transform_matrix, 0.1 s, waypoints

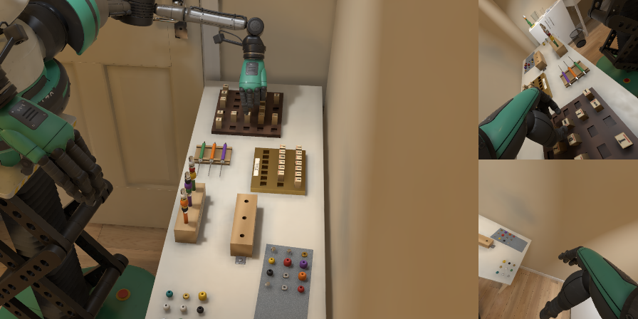R 367 -307 479, -1 0 -100, 100 0 -1, 96, tips 15 -12 123, 21 106 124, 4 106 125, -13 107 122, -28 104 102. L 400 473 66, 1 0 -100, -22 98 0, 14, tips 15 -27 124, 15 -68 125, 6 -43 74, -10 -40 66, -21 -39 60. Base. Camera 795 -789 1036, -24 71 -66, 95 31 0
right matrix: -0.001 1.000 -0.009 0.367 1.000 0.001 0.001 -0.307 0.001 -0.009 -1.000 0.479; gripper: 0.096; thumb: 0.015 -0.012 0.123; index: 0.021 0.106 0.124; middle: 0.004 0.106 0.125; ring: -0.013 0.107 0.122; little: -0.028 0.104 0.102
left matrix: -0.975 -0.222 0.011 0.400 -0.222 0.975 0.002 0.473 -0.012 -0.001 -1.000 0.066; gripper: 0.014; thumb: 0.015 -0.027 0.124; index: 0.015 -0.068 0.125; middle: 0.006 -0.043 0.074; ring: -0.010 -0.040 0.066; little: -0.021 -0.039 0.060
base: 0.000 0.000 0.000

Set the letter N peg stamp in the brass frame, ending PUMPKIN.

right matrix: 0.000 1.000 -0.001 0.367 1.000 0.000 0.000 -0.308 0.000 -0.001 -1.000 0.478
left matrix: -0.975 -0.223 0.011 0.399 -0.223 0.975 0.002 0.473 -0.011 0.000 -1.000 0.062; index: 0.015 -0.067 0.125
base: 0.000 0.001 0.000
